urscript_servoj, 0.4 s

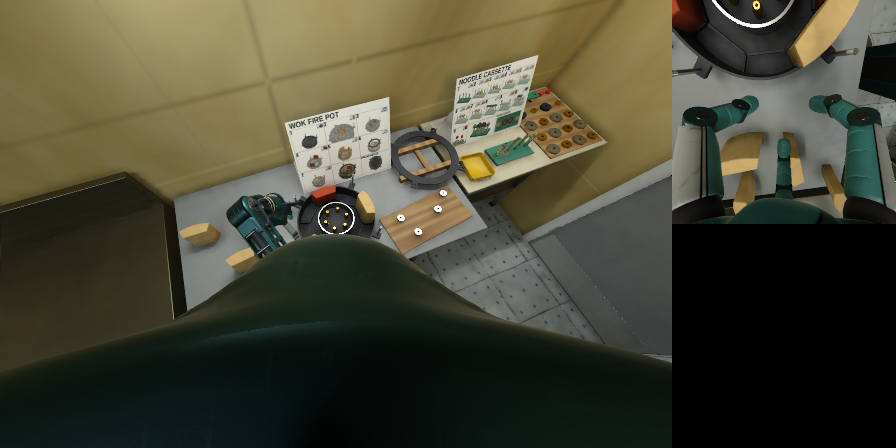R joints -38 9 102 -35 -89 -137, 411 163 174, -4 -14 -99, -97 25 0, 68, tips 0 -42 152, 36 21 152, -37 21 152. Torso joints 840. Base. Camera 90 -1 912, 41 -1 -91, -2 -100 0
servoj([-0.6626, 0.1548, 1.7780, -0.6135, -1.5575, -2.3848])
rq_move(138)
set_thumb([0.000, -0.042, 0.152])
set_index([0.036, 0.021, 0.152])
set_middle([-0.037, 0.021, 0.152])
set_torso([0.840])
set_base([0.000, 0.000, 0.0000])

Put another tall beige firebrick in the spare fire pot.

servoj([-0.7504, 0.3452, 1.4448, -0.5669, -1.3869, -2.2706])
rq_move(137)
set_index([0.037, 0.021, 0.152])
set_base([0.000, 0.000, -0.0004])
